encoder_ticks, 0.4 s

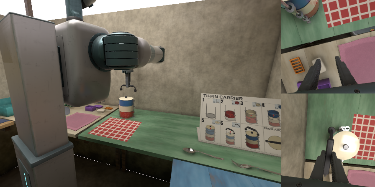R joints 93 -9 -89 70 92 -92 -26, 587 186 257, 0 0 -100, -97 -26 0, 17. L joints 76 70 -91 132 -103 83 -16, 422 350 127, 0 0 -100, -98 -20 0, 42. Torso joints 744. Base. Camera -256 -551 437, 80 57 -22, 58 -81 2
3108,1947,1040,2845,3099,1005,1755,17,2908,2846,1016,3553,873,2990,1872,42,744,0,0,2048

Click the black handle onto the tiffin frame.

3095,2012,1043,3038,3093,1006,1877,0,2908,2846,1016,3552,873,2989,1871,42,744,0,0,2048
